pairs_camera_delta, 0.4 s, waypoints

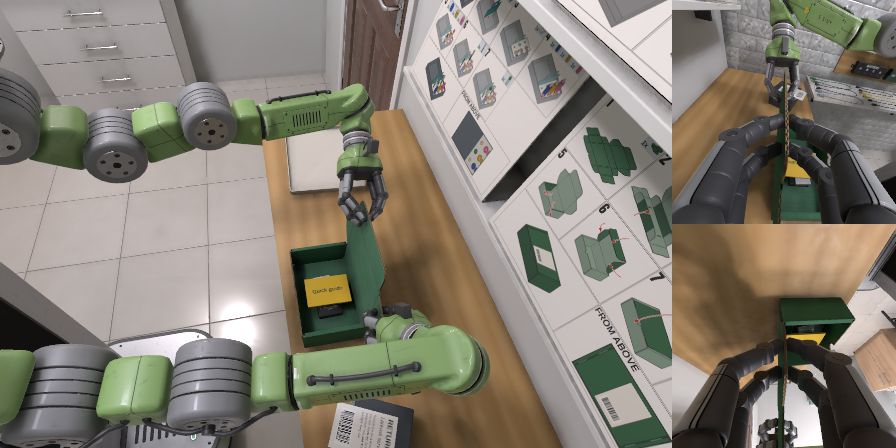R 83 187 749, -27 4 96, -95 14 -27, 0, tips 18 -6 146, 18 8 146, -18 6 146, -18 -8 146. L 59 -12 794, 8 97 -22, -96 2 -28, 0, tips 18 8 146, 18 -5 146, -18 -7 146, -18 6 146. Base. Camera 862, 4 -59 -81

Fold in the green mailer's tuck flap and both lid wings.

R: position x=+0 y=+0 z=-1 thumb thumb_x=+0 thumb_y=+27 thumb_z=-18 index index_x=+0 index_y=-36 index_z=-26 middle middle_x=+0 middle_y=-35 middle_z=-25 ring ring_x=+0 ring_y=+37 ring_z=-25 | L: position x=-8 y=+0 z=-1 rotation rx=+2.5 ry=+10.4 rz=-7.8 thumb thumb_x=+0 thumb_y=-27 thumb_z=-16 index index_x=+0 index_y=+36 index_z=-26 middle middle_x=+0 middle_y=+36 middle_z=-25 ring ring_x=+0 ring_y=-35 ring_z=-25 | base forward=+0 left=+0 turn_left=+0.0
